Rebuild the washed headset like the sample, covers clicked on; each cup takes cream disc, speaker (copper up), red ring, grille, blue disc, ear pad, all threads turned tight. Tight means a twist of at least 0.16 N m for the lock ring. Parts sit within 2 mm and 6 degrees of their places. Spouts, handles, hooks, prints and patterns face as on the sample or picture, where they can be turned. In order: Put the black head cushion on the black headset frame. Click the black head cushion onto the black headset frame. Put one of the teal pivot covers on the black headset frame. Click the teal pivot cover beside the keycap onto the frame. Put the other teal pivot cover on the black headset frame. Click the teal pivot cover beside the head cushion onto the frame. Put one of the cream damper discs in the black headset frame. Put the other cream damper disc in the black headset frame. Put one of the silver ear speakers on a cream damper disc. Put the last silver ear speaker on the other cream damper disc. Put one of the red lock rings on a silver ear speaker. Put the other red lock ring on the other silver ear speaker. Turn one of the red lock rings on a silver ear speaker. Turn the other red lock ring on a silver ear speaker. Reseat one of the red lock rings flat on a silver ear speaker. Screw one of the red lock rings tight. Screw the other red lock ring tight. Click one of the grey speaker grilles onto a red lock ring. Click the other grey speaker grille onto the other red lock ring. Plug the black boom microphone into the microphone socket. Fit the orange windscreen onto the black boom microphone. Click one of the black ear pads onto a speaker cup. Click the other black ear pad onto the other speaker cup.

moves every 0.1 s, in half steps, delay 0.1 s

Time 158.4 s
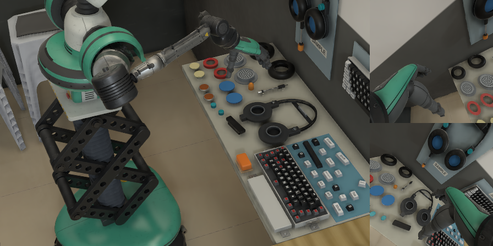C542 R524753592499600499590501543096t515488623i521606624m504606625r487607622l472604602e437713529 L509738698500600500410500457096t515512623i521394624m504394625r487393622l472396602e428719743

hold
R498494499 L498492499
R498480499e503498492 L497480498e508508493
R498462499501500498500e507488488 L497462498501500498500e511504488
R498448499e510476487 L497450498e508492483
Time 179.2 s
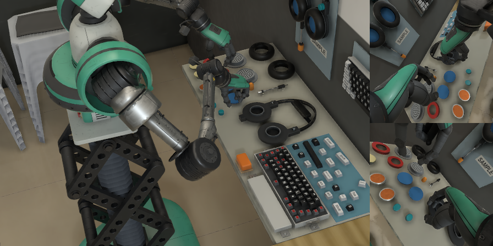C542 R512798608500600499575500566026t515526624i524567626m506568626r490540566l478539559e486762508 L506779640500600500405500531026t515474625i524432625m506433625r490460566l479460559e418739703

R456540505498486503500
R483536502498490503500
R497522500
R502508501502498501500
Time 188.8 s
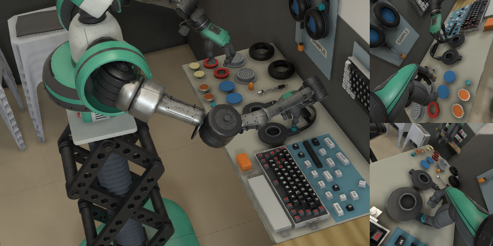C542 R559802584501600500464501593025t514527625i524567626m506566626r490540566l478539559e502744519 L505779640501600500405501531026t515474625i524432625m506433625r490460566l479460559e418739703

R497532498t501501500
R497536498
R495540496
R495544496t502500500
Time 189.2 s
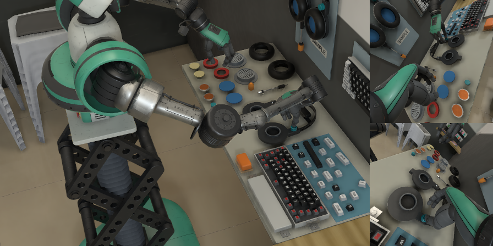C542 R558802584502600499464501593024t514527624i524567626m506566626r490540566l478539559e502744519 L505778640501600500405501531026t515474625i524432625m506433625r490460566l479460559e418739703

R495548496
R504504501499500502500t503500501
R504502501500500503500
R506502502505500504500t504499502
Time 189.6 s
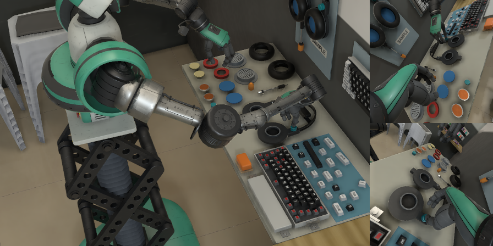C542 R559802584502600498464503593025t516527624i524567626m506566626r490540566l478539559e502744519 L506779640500600500405500531026t515474625i524432625m506433625r490460566l479460559e418739703

R498504499t500500501
hold
Rt499500500
R500504500
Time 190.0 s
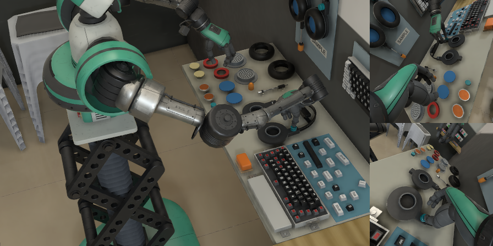C542 R559802584501600499464501593024t515527625i524567626m506566626r490540566l478539559e502744519 L506779640501600500405501531026t515474625i524432625m506433625r490460566l479460559e418739703

R500486500500502503500 L501490496500502500500
R500464497500504503500t500499500i500501500m500501500 L495476486500504500500
R498432483502510501500t500493500i500507500m500507500 L480478450500510500500
R492416461500518500500t500488500i500512500m500512500 L465494413500514500500
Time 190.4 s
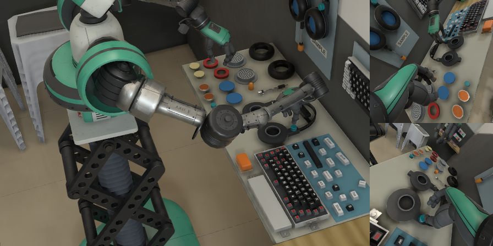C542 R559797584500600499466501594026t515526625i524567626m507567626r490540566l478539559e502743518 L505776638501600500406500533026t515474625i524432625m506433625r490460566l478460559e419739703

R487436425502520501500t500484500i500516500m500516500 L460524404500518500500
R483474394502520501500t500486500i500513500m500513500e461488395 L468552420500520500500
R480496377502520501500 L481584453499520502500
R480500374500520503500 L493604482499518502500
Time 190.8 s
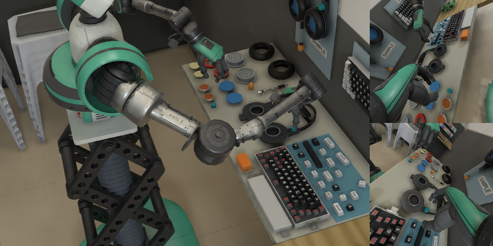C542 R555787563500600500481500598062t515508625i524585626m507585626r490540566l478539559e494740495 L498785620500600500412500547027t515474625i524432625m506433625r490460566l479460559e424747698

R480500374500520503500 L498600499500514500500
R480500374499520502500 L500580503498510499500
R480500374500518500500 L499550502498506499500
R481502380502518501500 L499524502500504500500
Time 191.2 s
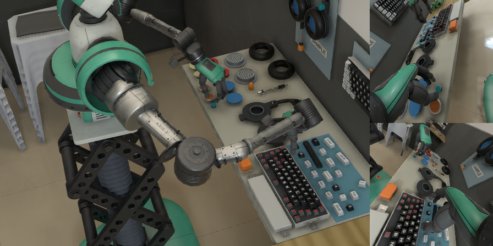C542 R551787537500600500496500600064t515507625i524586626m507586626r490540566l478539559e481734477 L498802619500600499416501554027t515474625i524432625m506433625r490460566l479460559e420751697

R484514408500516503500 L500508500
R491526443499512502500
R497526475499508502500
R499518492 L500500503
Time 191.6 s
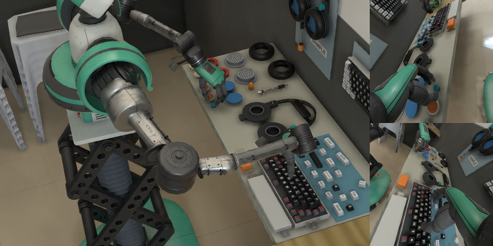C542 R548790523499600501504499600064t515507625i524586626m507586626r490540566l478539559e475730471 L498803619500600499416500555027t515474625i524432625m506433625r490460566l479460559e420752696

hold
R500502500
hold
R500500500
hold
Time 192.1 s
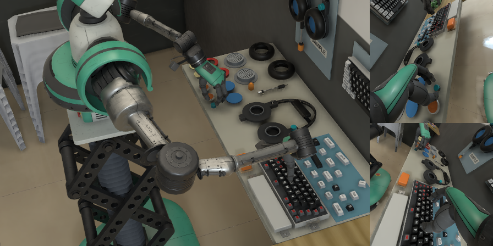C542 R548792523498600500505500600064t515507625i524586626m507586626r490540566l478539559e475730471 L498803619500600499416500555027t515474625i524432625m506433625r490460566l479460559e420751696

hold
L500502500
L498506499
L498510499
L498512499
L498512499
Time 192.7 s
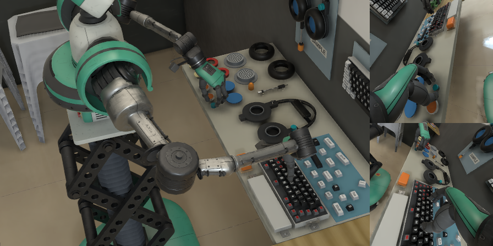C542 R548792523498600500505500600064t515507625i524586626m507586626r490540566l478539559e475730471 L498805619500600499416500555027t515474625i524432625m506433625r490460566l479460559e420752696

L498510499
L500510500
L500512500
L500512500
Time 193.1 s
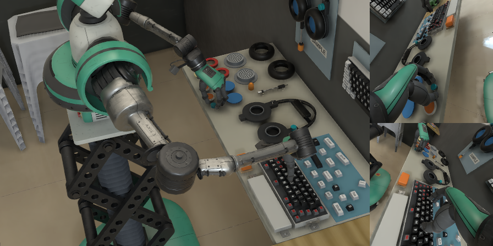C542 R548792523498600500505500600064t515507625i524586626m507586626r490540566l478539559e475730471 L497807619500600499416500555027t515474625i524432625m506433625r490460566l479460559e420753696

L500512500
L500500500
hold
hold
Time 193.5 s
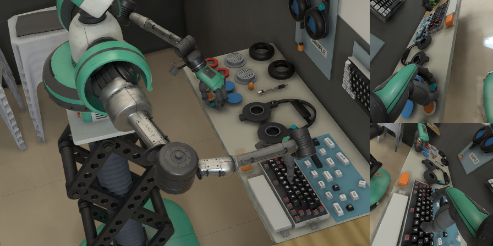C542 R548792523499600500505500600064t515507625i524586626m507586626r490540566l478539559e475730471 L497808619500600499416500555027t515474625i524432625m506433625r490460566l479460559e420753695

hold
hold
hold
L498500499500500497500t500495500i500504500m500504500
Lt500494500i500505500m500505500
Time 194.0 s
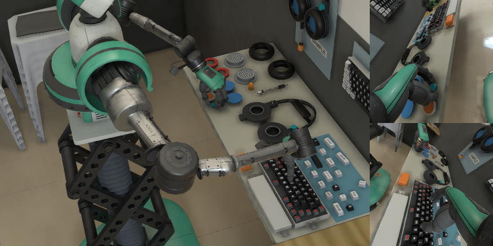C542 R548792523498600500505500600064t515507625i524586626m507586626r490540566l478539559e475730471 L498808619500600499416500555026t515474625i524433625m506433625r490460566l479460559e420753695

Lt500493500i500505500m500505500
L500500500t500494500i500505500m500505500
Lt500494500i500505500m500505500
Lt500498500i500505500m500501500
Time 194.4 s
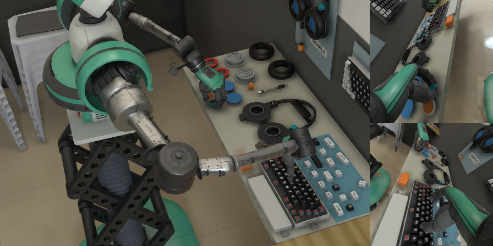C542 R548792523498600500505500600064t515507625i524586626m507586626r490540566l478539559e475730471 L497807619501600499416501555014t515469625i524440626m506439626r490460566l479460559e419753696

Lt500499499
Lt500492497i500502499m500503498r500500499
Lt501488497i499503499m500506498r500500497l500500498
Lt501491498i499501499m500504499
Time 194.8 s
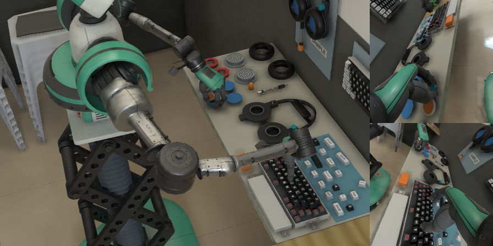C542 R548792523498600500505500600064t515507625i524586626m507586626r490540566l478539559e475730471 L497808619501600499416501555013t515468625i524441626m506439625r490460566l478460559e419753696

L500496500i499502499r500500497l501500497
L500480500500502500500r500500497
L504462501500506500500t500493498i500504499m500505498l501499498
L524446498500518500500r500499498l500499498
